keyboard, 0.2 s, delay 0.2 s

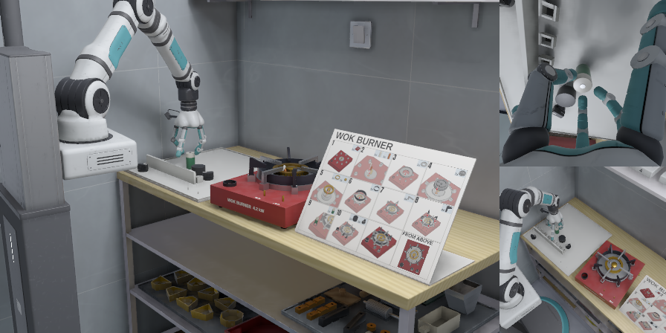R -220 549 2131, 0 100 0, 100 0 6, 41, tips 0 -29 146, 111 -36 131, 17 23 146, -17 23 146, -112 -37 130. Base. Camera 626, 0 28 96, 100 1 0

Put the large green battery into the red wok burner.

-
